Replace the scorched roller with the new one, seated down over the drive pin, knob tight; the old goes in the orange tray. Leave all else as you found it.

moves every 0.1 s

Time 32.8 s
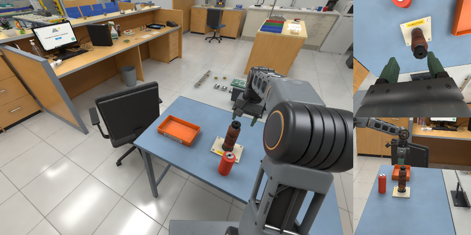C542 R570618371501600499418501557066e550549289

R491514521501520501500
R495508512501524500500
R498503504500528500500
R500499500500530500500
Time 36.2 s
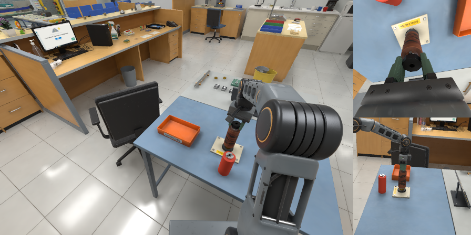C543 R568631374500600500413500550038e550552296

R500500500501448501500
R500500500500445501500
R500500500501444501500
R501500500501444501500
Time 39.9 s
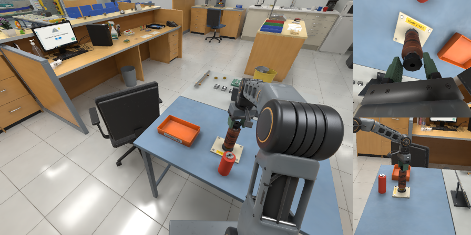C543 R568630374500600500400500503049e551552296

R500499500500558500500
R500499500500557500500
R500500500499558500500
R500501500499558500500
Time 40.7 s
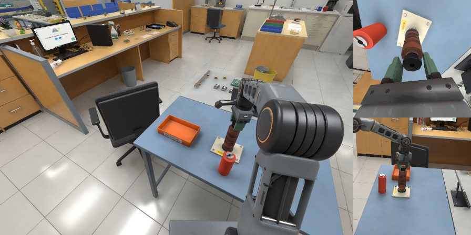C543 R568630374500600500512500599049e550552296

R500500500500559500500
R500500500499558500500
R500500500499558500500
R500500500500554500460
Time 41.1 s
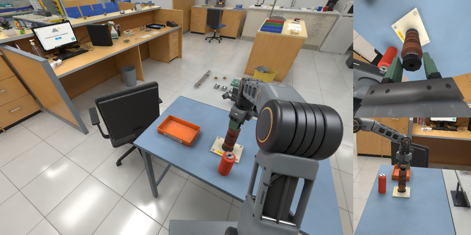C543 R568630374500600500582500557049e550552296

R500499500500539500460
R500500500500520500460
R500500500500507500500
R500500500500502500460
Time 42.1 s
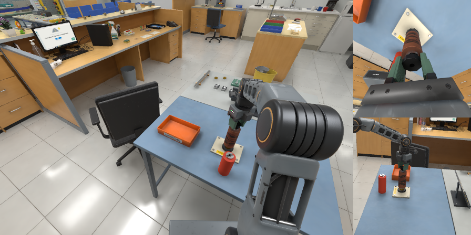C543 R568630374500600500590500543038e551552296

R500499500501447500500
R500499500501446500500
R501499500501446500500
R501499500501445500500
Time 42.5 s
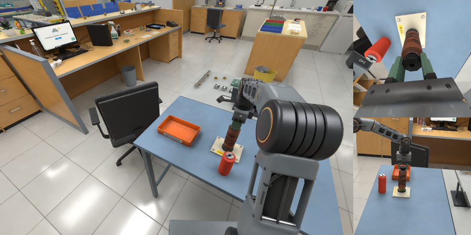C543 R568630374500600500534500594038e550552296

R500499500501446500500
R500499500501446501500
R500499500501445501500
R500499500501446501500
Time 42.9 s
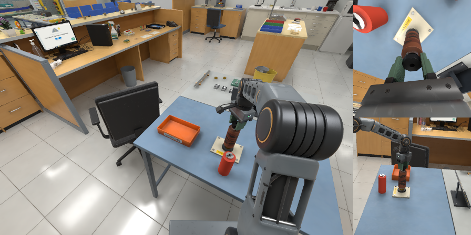C543 R568630374501600500458501591038e550552296

R500499500501446501500
R500499500501445501500
R500499500500445501500
R500499500500445501500
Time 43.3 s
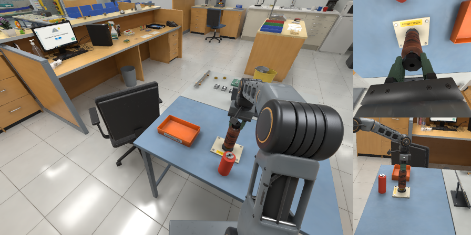C543 R568630374501600500406501534038e550552296

R501499500500446501500
R501499500500446501500
R501499500500445501500
R501499500500446501500
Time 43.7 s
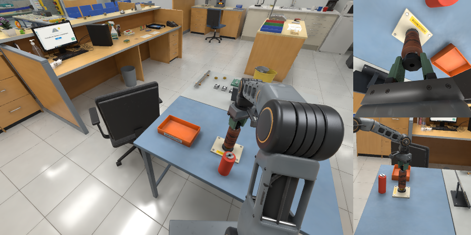C543 R568630374501600500409501458038e550552296

R501499500500446501500
R501499500500446501500
R501499500499445501500
R501499500499445501500
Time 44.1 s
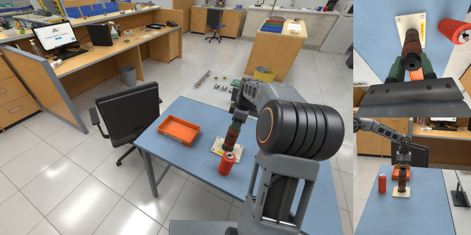C542 R568630374500600501466501406038e550552296

R501499500499446501500
R501499500500446500500
R501499500500445500500
R501499500500446500500
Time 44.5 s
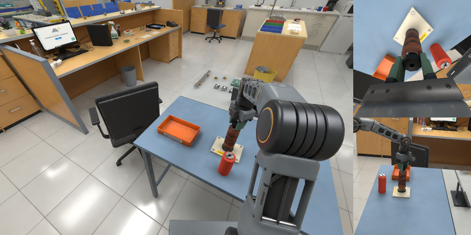C543 R568630374500600500543500410038e550552296

R501499500500446500500
R501499500500449500511
R501499500500468500500
R501499500500487500500
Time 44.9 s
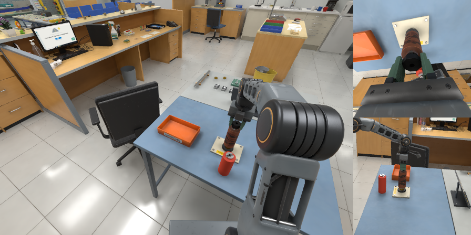C543 R568630374500600500589500455038e551552296

hold
hold
R500500500
hold
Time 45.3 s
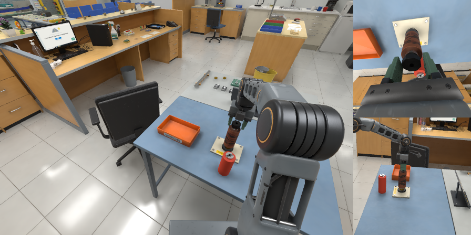C542 R568630374500600500590500457049e550552296

hold
R500500500500524500500
R500500500499547500500
R500500500499557500500
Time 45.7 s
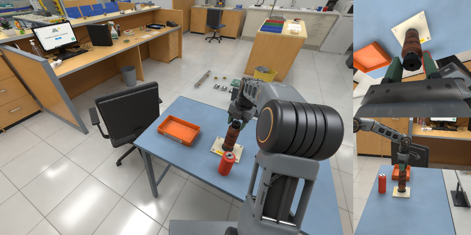C542 R568630374500600500564500423049e551552296

R500500500500557500500
R500500500500558500500
R500500500500558500500
R500500500499558500500
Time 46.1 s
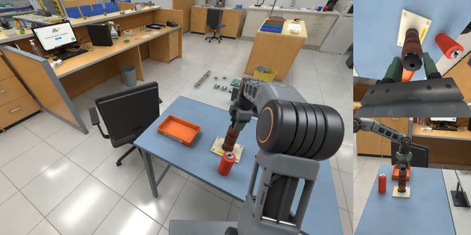C543 R568630374500600500487500401049e551552296

R500500500499558500500
R500500500500558500500
R500500500500558500500
R500500500499558500500
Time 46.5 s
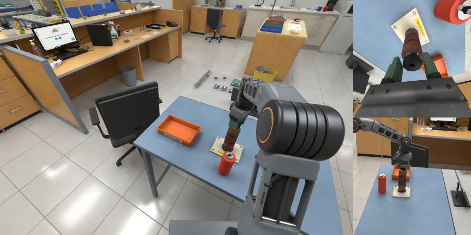C542 R568630374500600500418500443049e550552296

R500500500499558500500
R500500500499558500500
R500500500500558500500
R500500500500557499500
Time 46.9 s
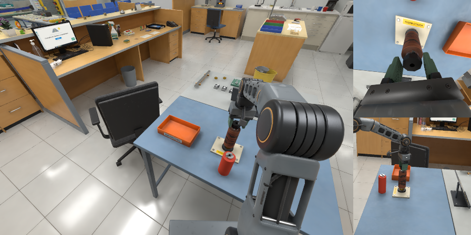C542 R568630374500600500403500524049e550552296

R500500500500557500500
R500500500500558500500
R501500500499558500500
R500500500499558500500
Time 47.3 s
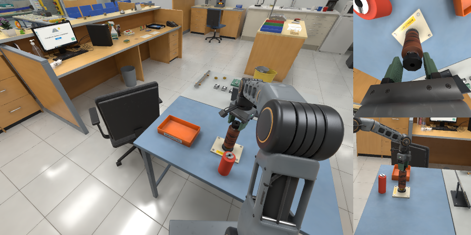C543 R568630374500600500452500588049e550552296

R500500500500558500500
R500500500500558500500
R500500500500557500500
R500500500500557500500
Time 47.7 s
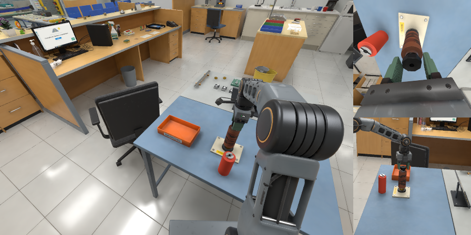C543 R568630374500600500533500594049e550552296

R500499500500558500500
R500499500499559500500
R500500500499555500460
R500501500500538500460
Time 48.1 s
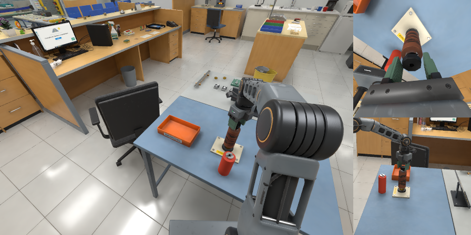C543 R568630374500600500587500549049e551552296

R500500500500519500460
R500500500500507500500
R500500500
hold
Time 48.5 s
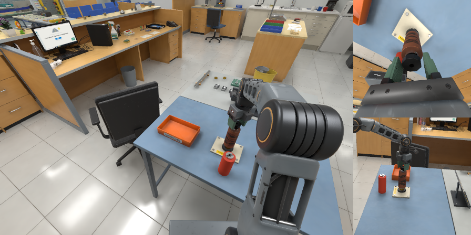C543 R568630374500600500594500533049e551552296

hold
hold
R500500500500500500460
hold
hold
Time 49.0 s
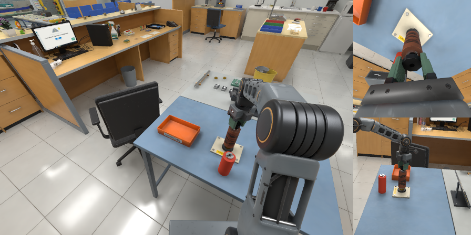C542 R568630374500600500594500533038e551552296

R501500500500478500500
R501500500500456500500
R501500500501446500500
R501500500501446500500
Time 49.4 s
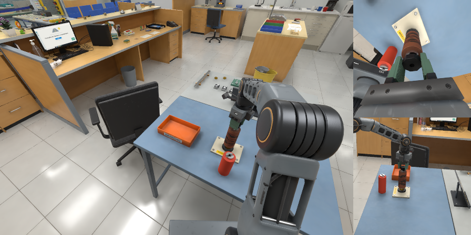C542 R568630374500600500574500567038e551552296

R500500500501446500500
R500500500501445500500
R500500500501445500500
R500500500501445500500
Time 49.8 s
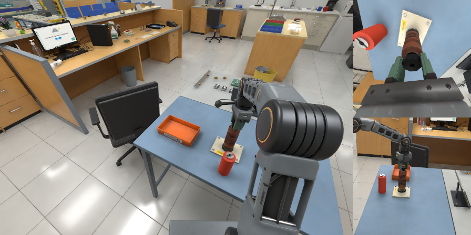C543 R568630374501600500495501600038e550552296

R500500500501446501500
R501500500501446501500
R501500500501446501500
R501500500501445501500
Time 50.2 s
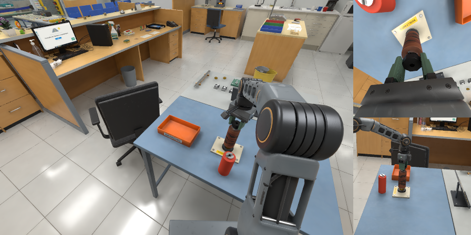C543 R568630374501600500426501567038e551552296

R500500500501446501500
R500500500500446501500
R500500500500445501500
R500500500500446501500
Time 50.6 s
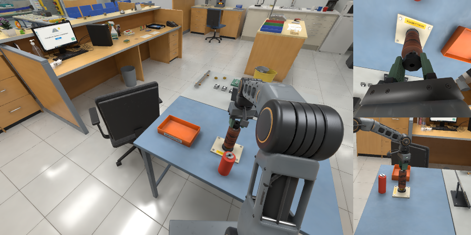C542 R568630374501600500400501495038e550552296

R501500500500446501500
R501500500500446502500
R501500500500445501500
R501500500500445501500
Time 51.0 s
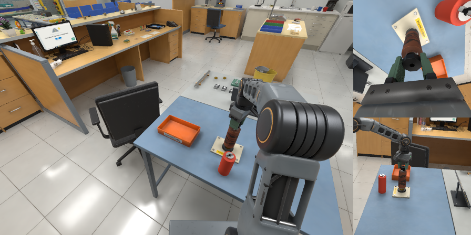C542 R568630374501600501433501426038e550552296

R501500500499446501500
R501500500499446501500
R501500500499445501500
R501500500499446501500
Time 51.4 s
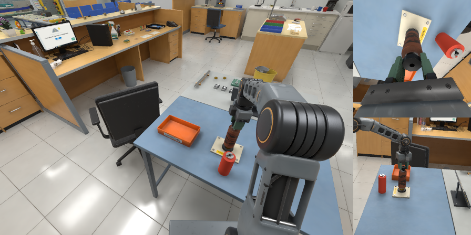C542 R568630374500600501505501400038e550552296

R501500500499446500500
R501500500500446500500
R501500500500445500500
R501500500500449500511
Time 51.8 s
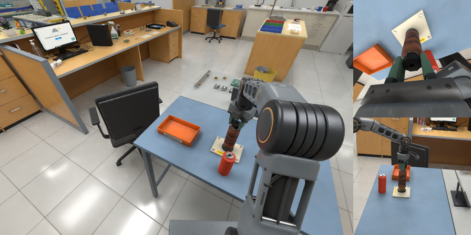C542 R568630374500600500567500425038e550552296

R501500500500467500500
R501500500500487500500
hold
hold
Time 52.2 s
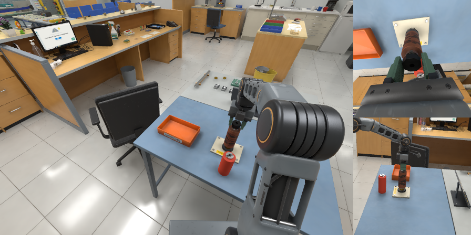C542 R568630374500600500590500457047e550552296

hold
hold
hold
R500500500499523500500
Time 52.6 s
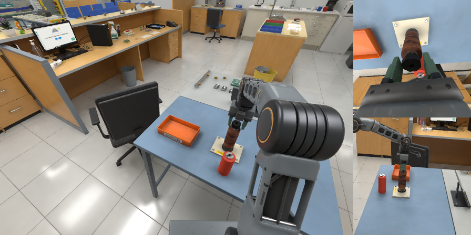C542 R568630374500600500590500457049e550552296

R500499500499547500500
R500500500500557500500
R500500500500558500500
R500500500500558500500
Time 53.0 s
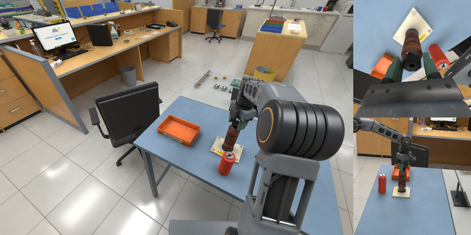C542 R568629374500600500528500404049e551552296

R500500500499558500500
R500500500499558500500
R500500500499558500500
R500500500500558500500
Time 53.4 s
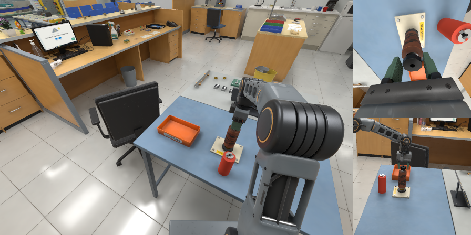C543 R568630374499600500447500415049e551552296

R500500500500558499500
R500500500500557499500
R500500500499557500500
R500500500500558501500
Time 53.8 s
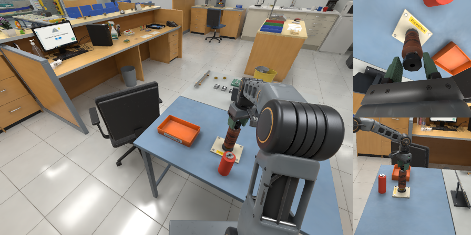C542 R568630374500600500404500471049e550552296

R500500500500559500500
R500499500500558500500
R500499500499557500500
R500500500499558500500
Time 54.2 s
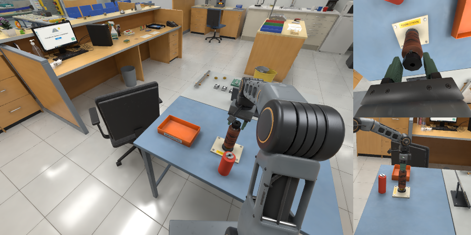C542 R568629374500600500421500561049e550552296

R500501500500558500500
R500500500500557500500
R500499500500558500500
R500500500500558500500
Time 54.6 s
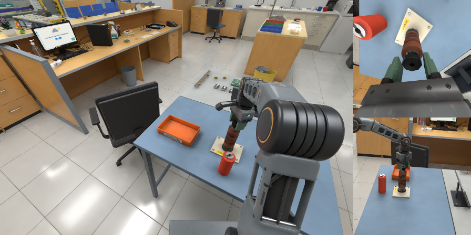C543 R568629374500600500492500600049e550552296

R500500500500558500500
R500500500499558500500
R500500500499558500500
R500500500500558500500
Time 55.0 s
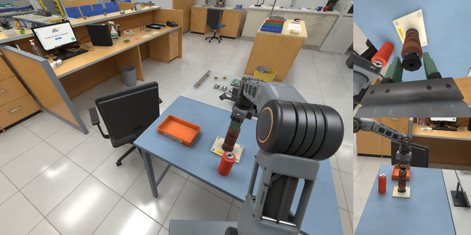C543 R568630374500600500561500579049e550552296

R500500500500555500460
R500500500500538500460
R500500500500519500460
R500500500500507500500
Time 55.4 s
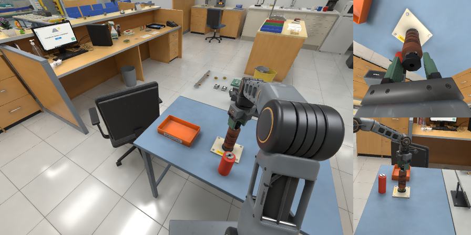C542 R568629374500600500594500534047e550552296

hold
R500500500500500500460
R501500500500500500490
R501500500500500500490
R501500500500500499490
hold
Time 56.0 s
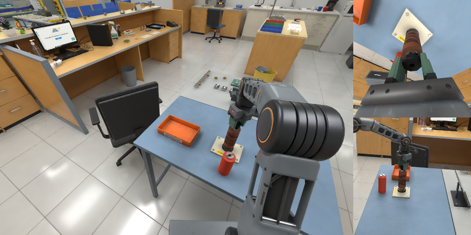C542 R568629374500600500594500533038e550552296

hold
R500500500500478500500
R500500500500456500500
R500500500500446500500
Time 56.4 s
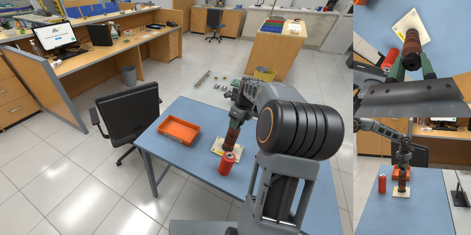C542 R568629374500600500574500567038e550552296

R500500500500446500500
R501500500501445500500
R501500500501445500500
R500500500501446500500
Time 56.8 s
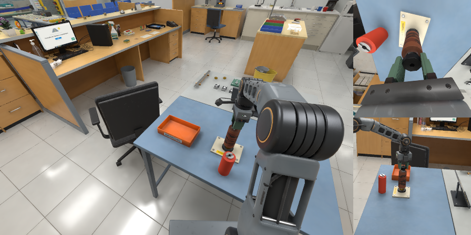C543 R568629374500600500505500600038e551552296

R500500500501446500500
R500500500501446500500
R500500500501445501500
R500500500501445501500
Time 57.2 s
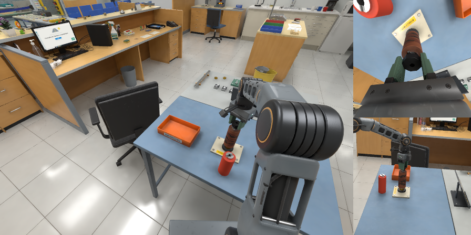C543 R568629374501600500433501574038e550552296

R500500500501445501500
R500500500501446501500
R500500500501446501500
R500500500500446501500
